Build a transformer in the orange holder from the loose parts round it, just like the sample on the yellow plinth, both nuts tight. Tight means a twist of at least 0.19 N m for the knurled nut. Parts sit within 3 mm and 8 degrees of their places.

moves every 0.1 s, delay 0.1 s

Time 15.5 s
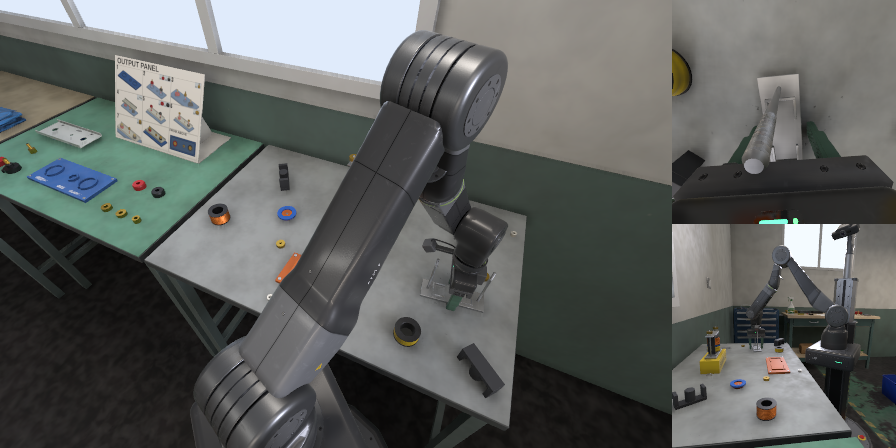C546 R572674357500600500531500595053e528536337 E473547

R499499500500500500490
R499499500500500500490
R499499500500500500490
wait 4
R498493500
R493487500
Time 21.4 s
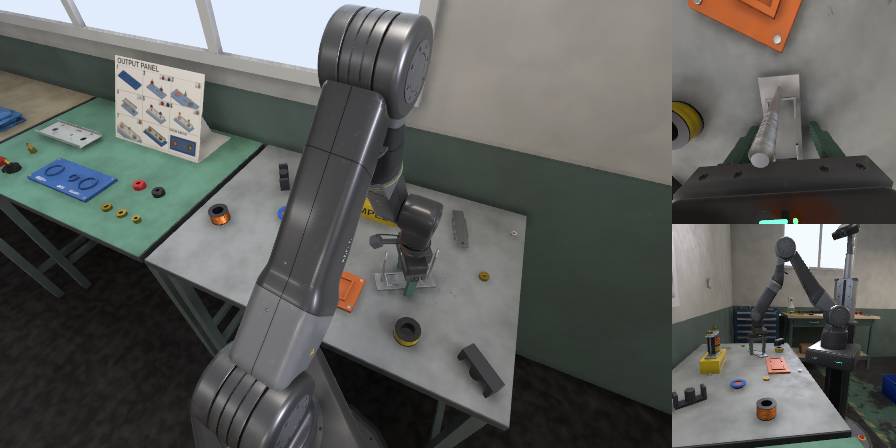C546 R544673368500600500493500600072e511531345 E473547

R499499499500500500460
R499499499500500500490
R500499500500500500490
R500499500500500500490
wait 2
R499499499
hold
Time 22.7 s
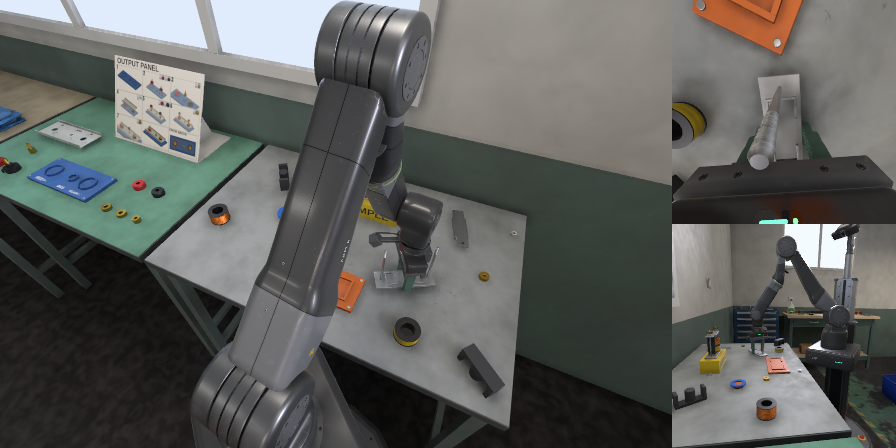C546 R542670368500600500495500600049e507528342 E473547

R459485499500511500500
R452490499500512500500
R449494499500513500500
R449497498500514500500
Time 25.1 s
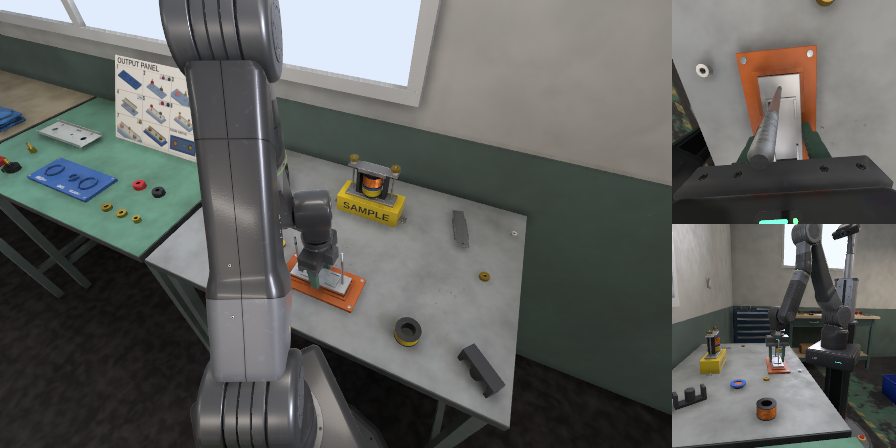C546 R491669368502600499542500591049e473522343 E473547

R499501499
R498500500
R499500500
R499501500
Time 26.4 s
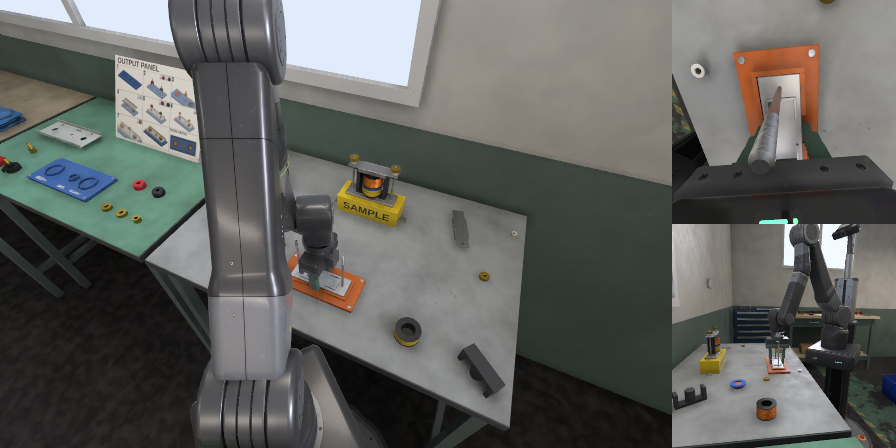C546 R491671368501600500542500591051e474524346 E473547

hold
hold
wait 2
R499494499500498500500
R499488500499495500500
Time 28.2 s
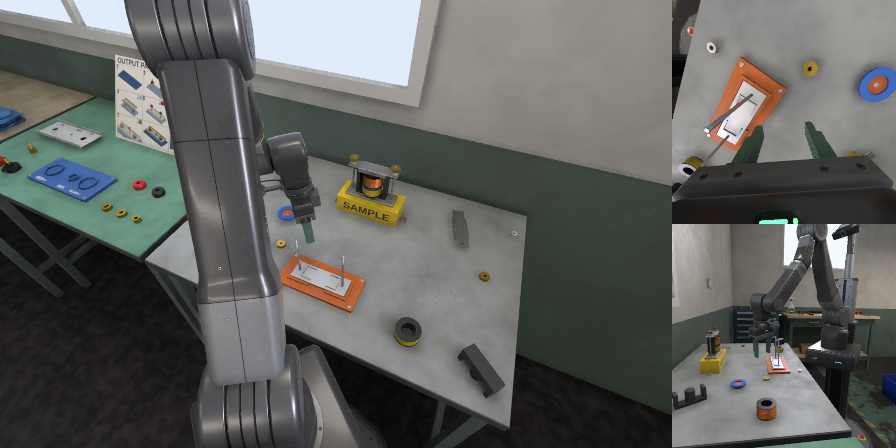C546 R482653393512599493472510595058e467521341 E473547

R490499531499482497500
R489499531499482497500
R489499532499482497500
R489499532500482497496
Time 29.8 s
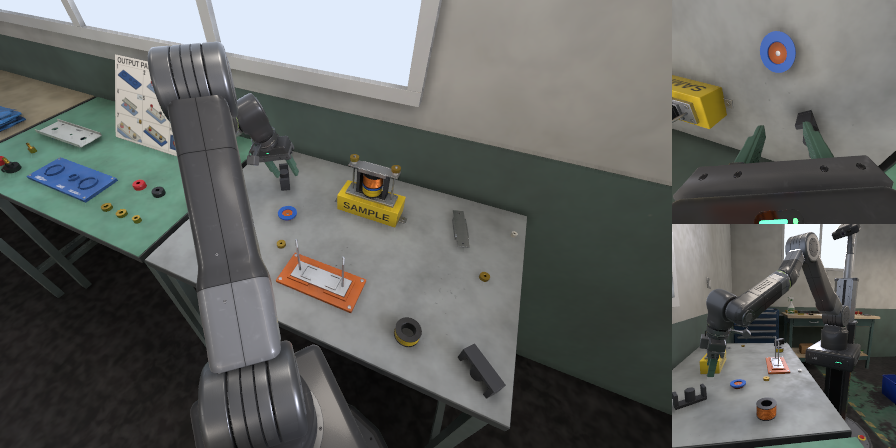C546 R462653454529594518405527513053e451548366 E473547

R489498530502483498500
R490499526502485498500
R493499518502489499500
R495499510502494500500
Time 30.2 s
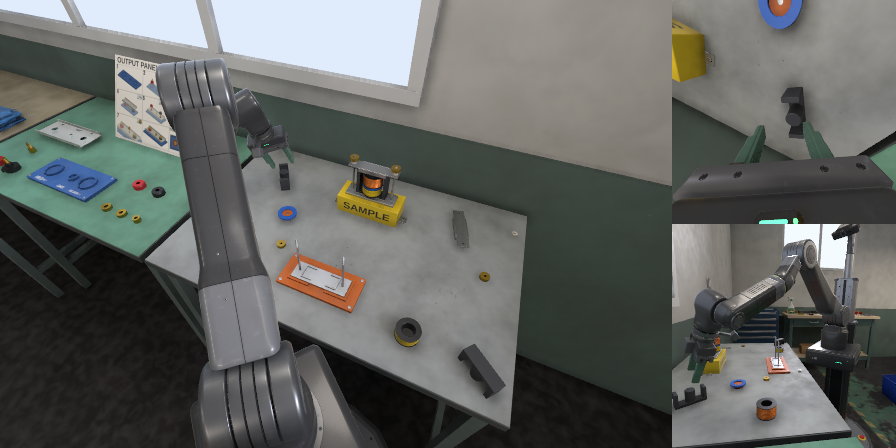C546 R458652466527593526405530492053e449554370 E473547

R498499504501497500500
hold
hold
hold
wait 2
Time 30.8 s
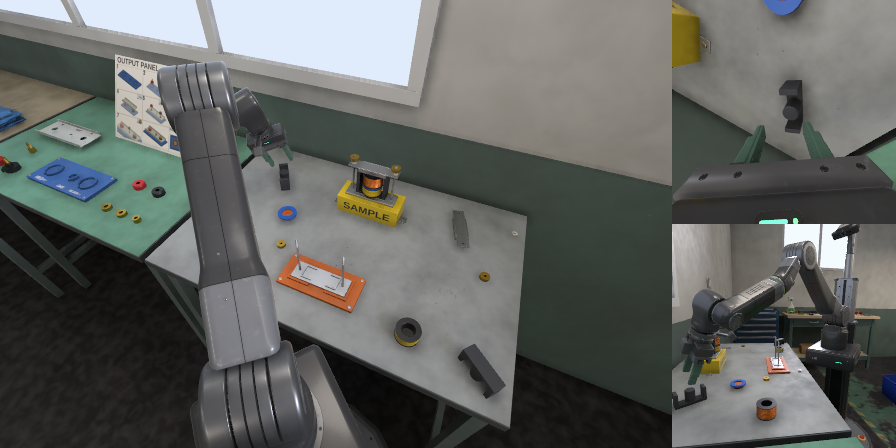C546 R457652467526593527405530490053e449554370 E473547

R501498499
hold
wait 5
R500501499499500501500
R500503499497501503500
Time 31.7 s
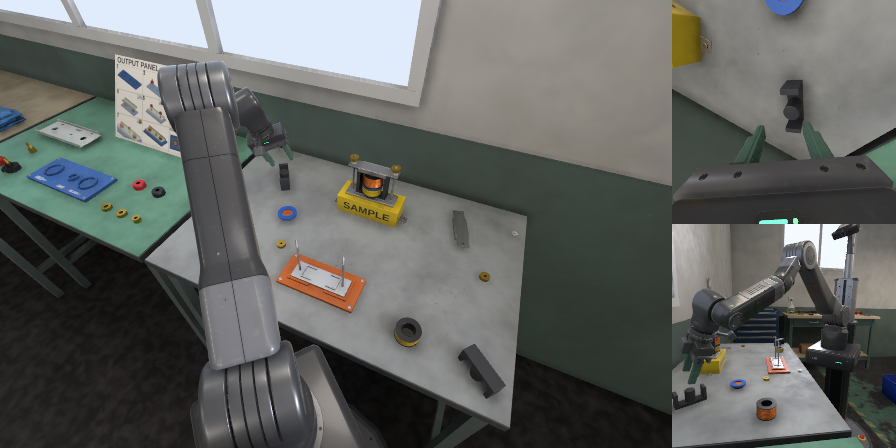C546 R458652467526593527405529490053e450554371 E473547

R500505499494501506500
R500507499492501509500
R500510499489500511500
R500512499488500512500
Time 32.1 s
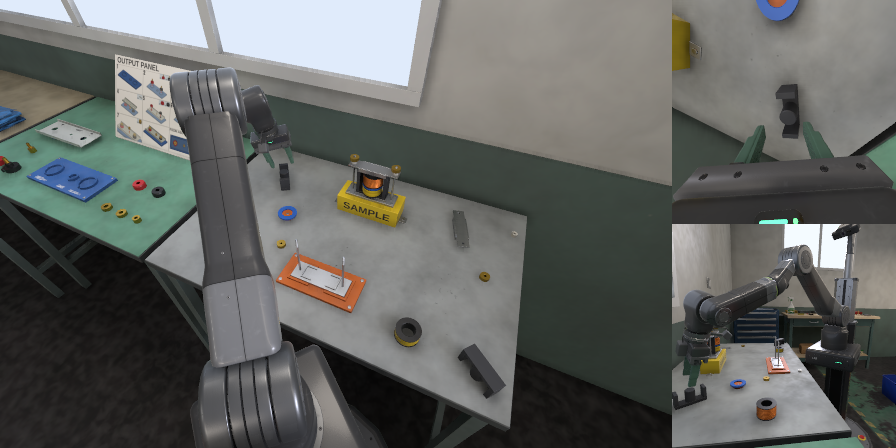C546 R458655467516597517402518489053e451558373 E473547

R499518499489500511500
R499525499490499509500
R499529499494499506500
R500527499
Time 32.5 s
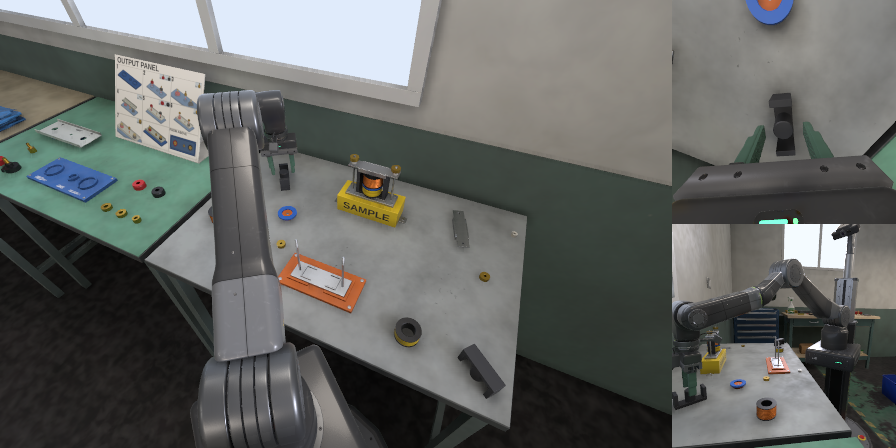C546 R457665467501600501401501486053e456569380 E473547

R500520498
R500512498500500500500
R500505499
hold
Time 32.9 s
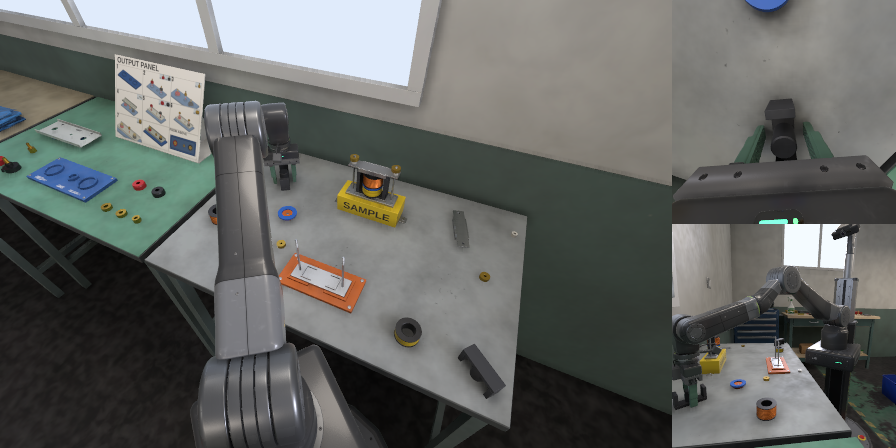C546 R457673467500600500401500486053e456576383 E473547

R499499499
R499499499500500500460
R499499499500500500460
R500499499500500500460
hold
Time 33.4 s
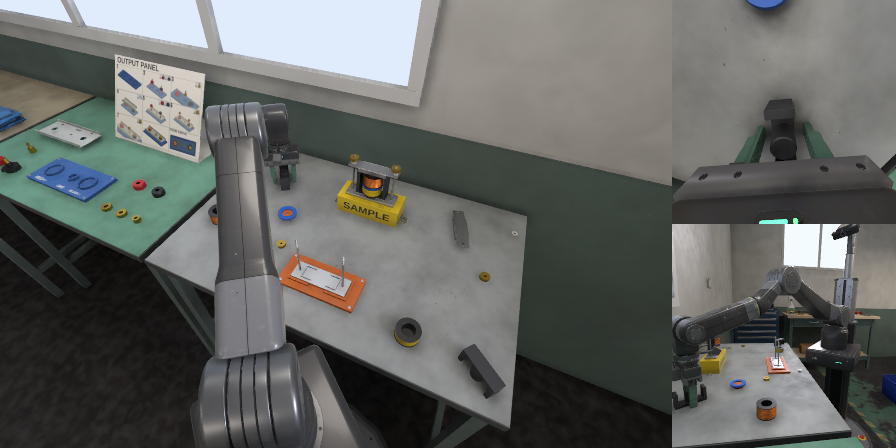C546 R457674467500600500401500486053e456576383 E473547

R500498499500500500466
hold
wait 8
R500491498
R503485495501501500500
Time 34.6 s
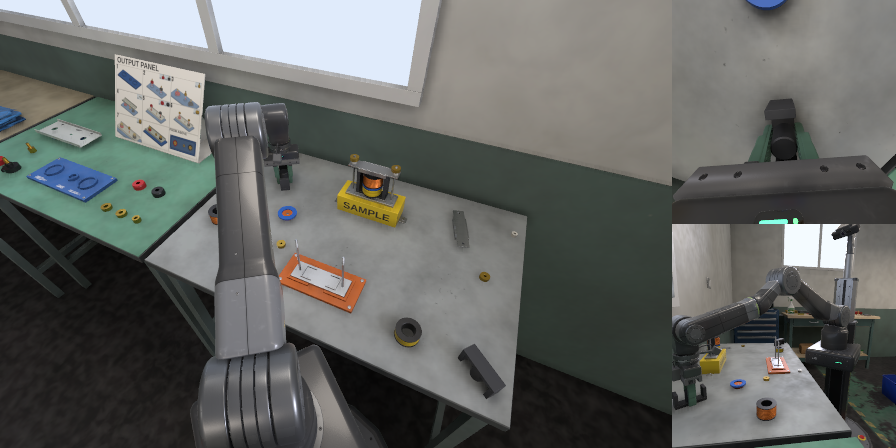C546 R457674467500600500401500486030e456576383 E473547

R512481485501506500500
R523480474500510500500
R531480466500513500500
R535482462499515500500
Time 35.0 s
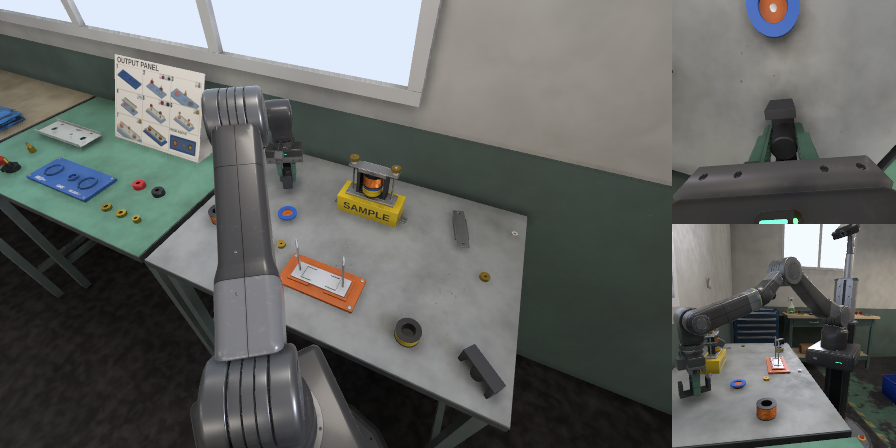C546 R465666459500600501400500497030e461560376 E473547

R535483460499516500500
R535483460500516499500
R536483460500516499500
R536483460499515500500
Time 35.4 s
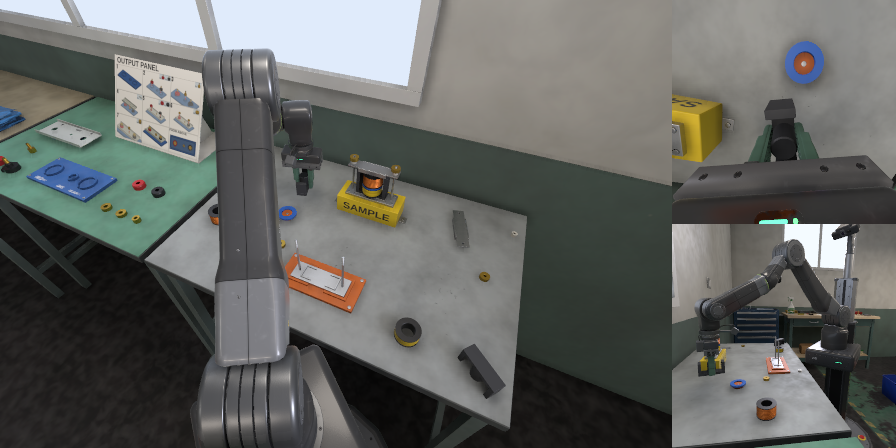C546 R478660444500600501402500518030e468547369 E473547

R536483461499515500500
R535483461500516500500
R532484460500517500500
R529486460500518499500
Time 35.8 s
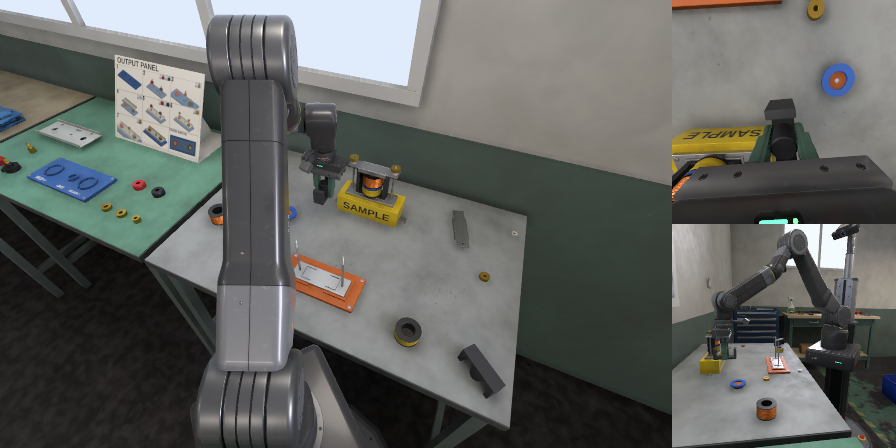C546 R494653427500600500409500541030e476535358 E473547

R521489464499518499500
R513491467499518500500
R504495471500518500500
R497497475500519500500
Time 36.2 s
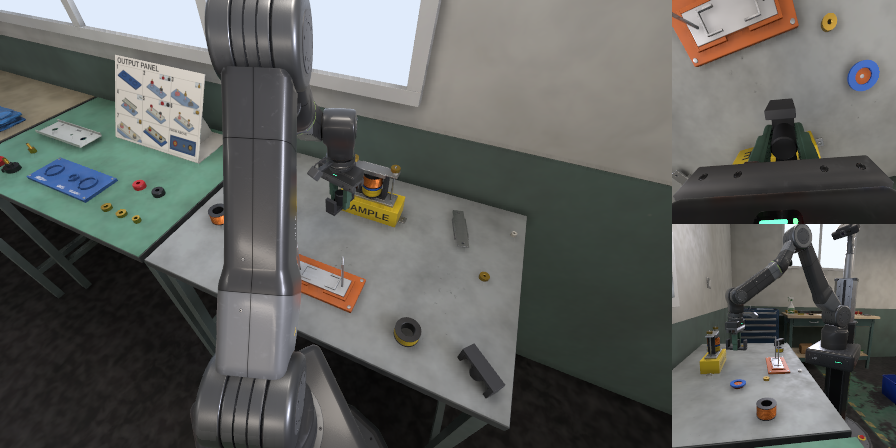C546 R504649412500600500424500565030e481526348 E473547

R494498477500519500500
R493499477500518500500
R492499477500518500500
R492499477500519500500
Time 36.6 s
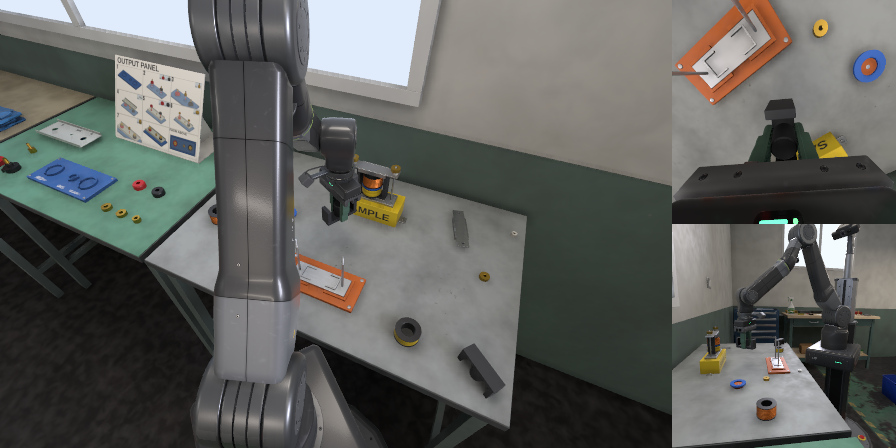C546 R502649401500600500446500584030e480522342 E473547

R492499477500519500500
R492499477500518500500
R492499477500518500500
R492499477500519500500
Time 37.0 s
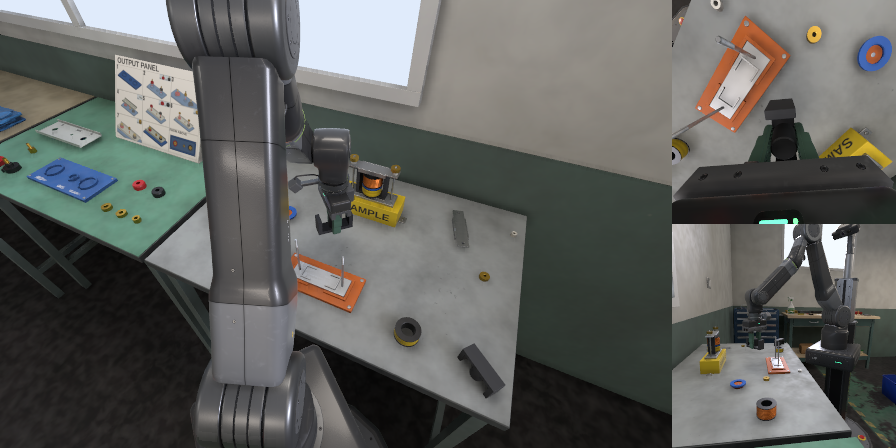C546 R499649392500600500472500596030e478518337 E473547

R492499477500519500500
R492499477500518500500
R492501477500518500500
R492503477500519500500
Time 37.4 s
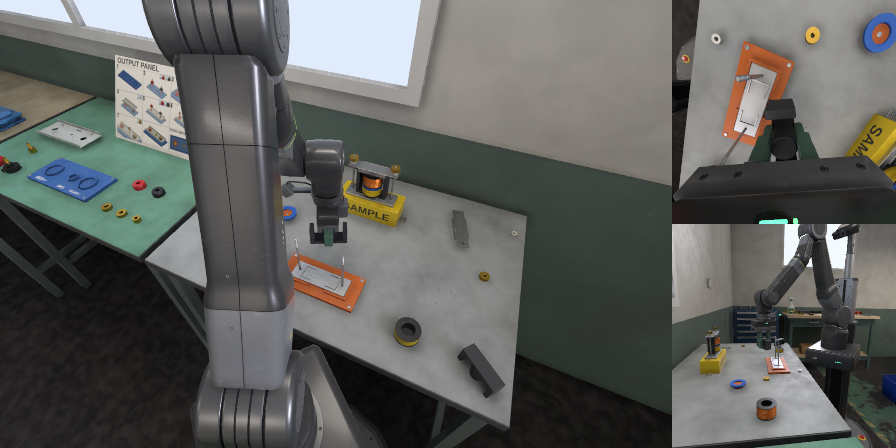C546 R495650382500600500501500600030e476515331 E473547

R492506477499519500500
R493510478500518500500
R494519480500516500500
R494526483500513500500
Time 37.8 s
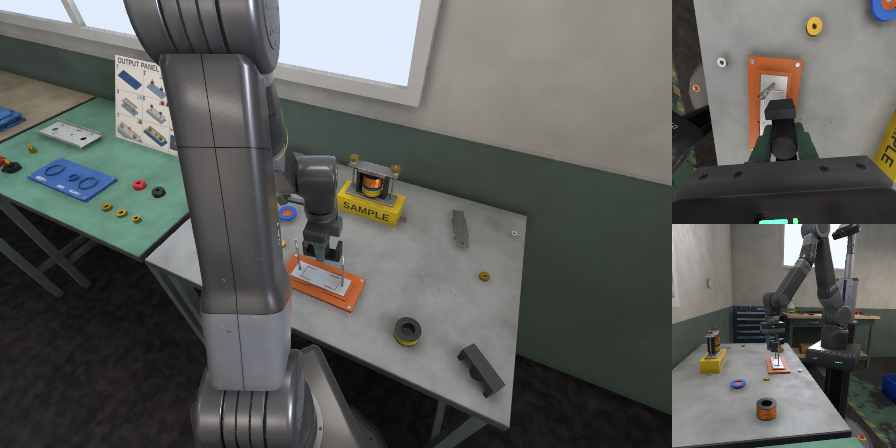C546 R492654371500600500533500595030e475515331 E473547

R496523490500508500500
R499515496
R500507498500501500500
hold
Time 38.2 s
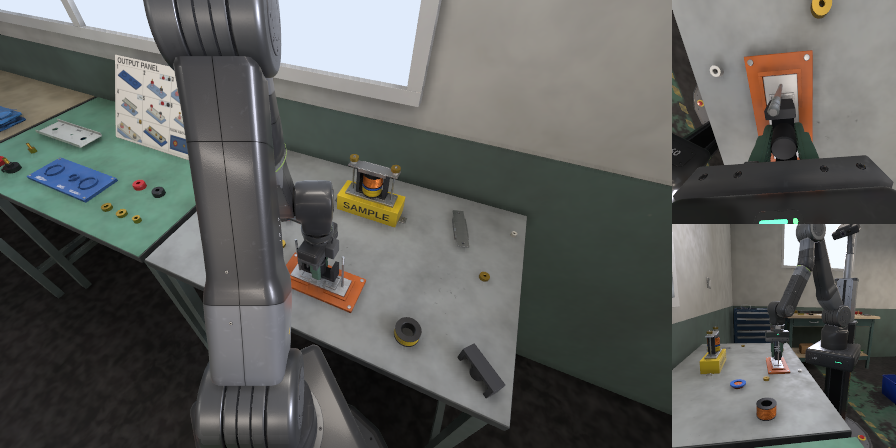C546 R491663368500600499542501591030e474519337 E473547

hold
hold
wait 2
R500500500
hold
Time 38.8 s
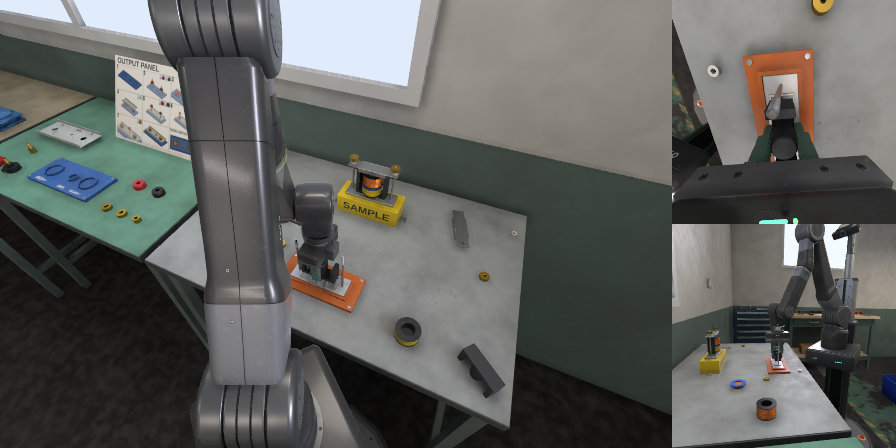C546 R491664367500600499542501591030e474519338 E473547

hold
hold
hold
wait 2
R499501499500500499500
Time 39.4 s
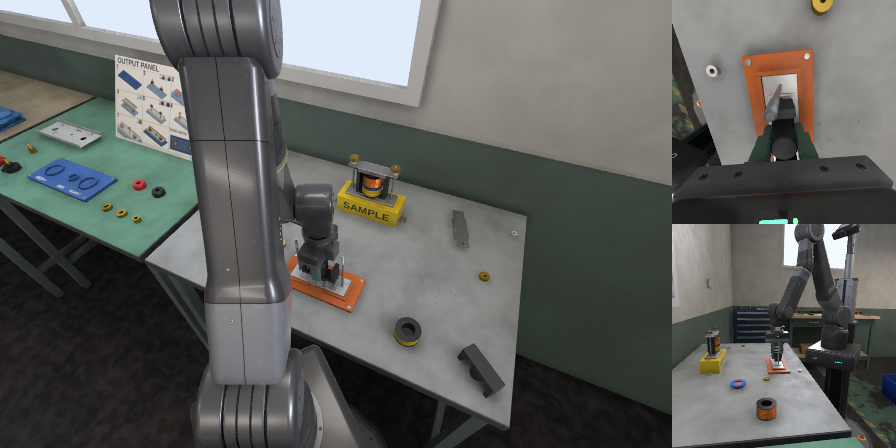C546 R491664368500600499542501591030e474519339 E473547

R499504499500500498500
R500505499500499497500
R501505499
R500504498500500499500
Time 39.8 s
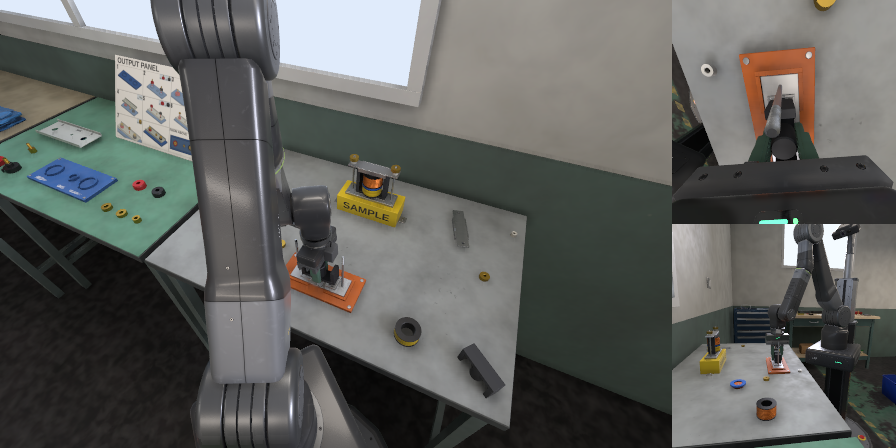C546 R491667368503600499542500591030e473521341 E473547

R500502499
R499500500
hold
R499500499
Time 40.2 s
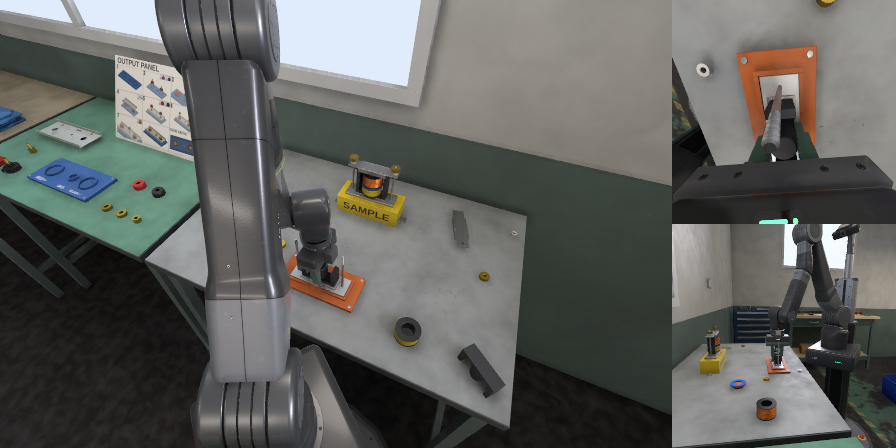C546 R491668368504600499542499591030e473522343 E473547

R499501499
R499501499501500502500
R500501499502500504500
hold
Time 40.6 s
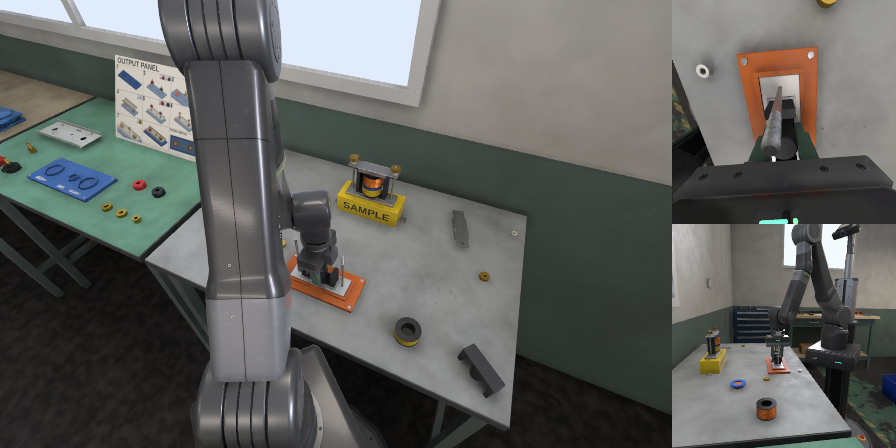C546 R491669368501600500542499591030e474522343 E473547

hold
hold
R500500499500500500514
hold
hold
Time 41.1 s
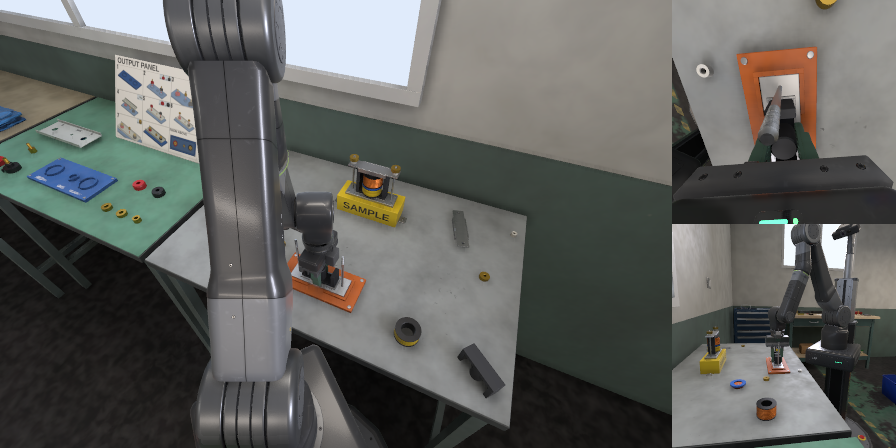C546 R491669368500600501542499591030e474522344 E473547

hold
hold
hold
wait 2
R499494499
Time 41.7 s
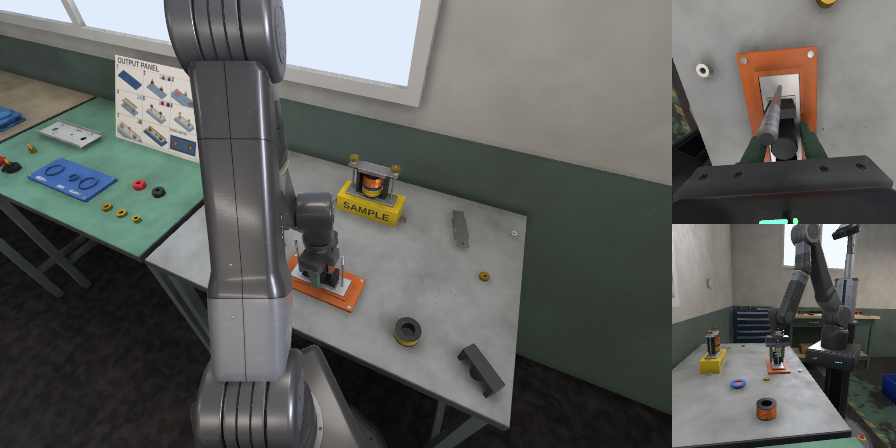C546 R491669368500600501542500591044e474523344 E473547

R499487499
R501476498
R504467496501500500508
R515466489504500500500
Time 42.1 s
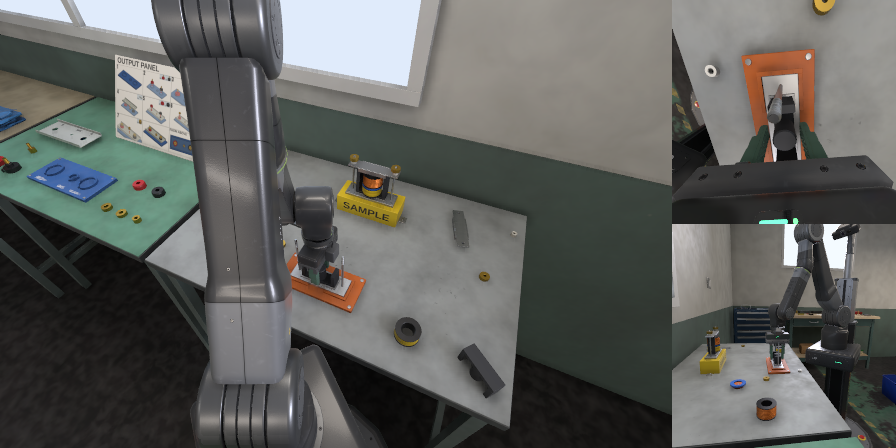C546 R491663367500600501542500591044e474519337 E473547

R526471481506500500517
R534483474508500499500
R538494472510500499526
R540499472510500499500
